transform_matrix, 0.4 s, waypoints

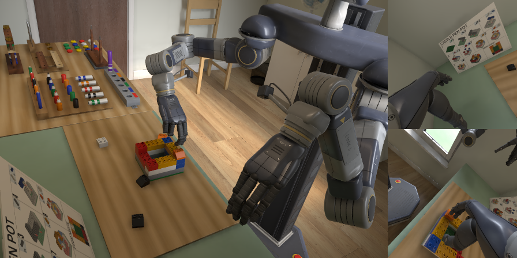R 395 -230 126, -1 -7 -100, 15 99 -7, 51, tips 15 18 124, 24 85 127, 7 83 127, -10 40 66, -22 39 60. L 549 186 287, 0 0 -100, -100 0 0, 96, tips 15 12 123, 21 -106 124, 4 -106 125, -13 -107 122, -28 -104 102. Base. Camera 962 393 718, -61 -57 -55, -74 66 12
right matrix: -0.989 0.149 -0.012 0.395 0.149 0.986 -0.074 -0.230 0.001 -0.075 -0.997 0.126; gripper: 0.051; thumb: 0.015 0.018 0.124; index: 0.024 0.085 0.127; middle: 0.007 0.083 0.127; ring: -0.010 0.040 0.066; little: -0.022 0.039 0.060
left matrix: 0.000 -1.000 -0.004 0.549 -1.000 0.000 0.001 0.186 -0.001 0.004 -1.000 0.287; gripper: 0.096; thumb: 0.015 0.012 0.123; index: 0.021 -0.106 0.124; middle: 0.004 -0.106 0.125; ring: -0.013 -0.107 0.122; little: -0.028 -0.104 0.102
base: 0.000 0.000 0.000

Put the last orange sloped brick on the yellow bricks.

right matrix: -0.925 -0.380 0.007 0.361 -0.380 0.924 -0.028 -0.307 0.004 -0.028 -1.000 0.115; gripper: 0.045; thumb: 0.015 0.017 0.124; index: 0.023 0.078 0.125; middle: 0.007 0.077 0.125; little: -0.021 0.039 0.060
left matrix: 0.000 -1.000 -0.002 0.547 -1.000 0.000 0.000 0.187 0.000 0.002 -1.000 0.288
